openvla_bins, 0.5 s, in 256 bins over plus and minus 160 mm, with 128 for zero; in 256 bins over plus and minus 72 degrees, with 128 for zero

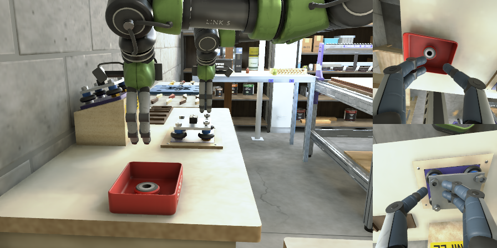R 64 -57 1056, 0 97 23, -7 23 -97, 27, tips 0 -23 145, 12 22 146, -12 21 147. L -86 16 626, 0 97 24, -1 -24 97, 32, tips 0 25 145, 12 -25 146, -12 -25 147. Base. Camera 291, 0 -97 -24

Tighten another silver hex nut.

128 134 131 128 43 107 55 128 128 128 128 128 128 128 128 128 128 128 128 128 128 128 66 128 128 128 128 128 128 128 128 128 128 128 128
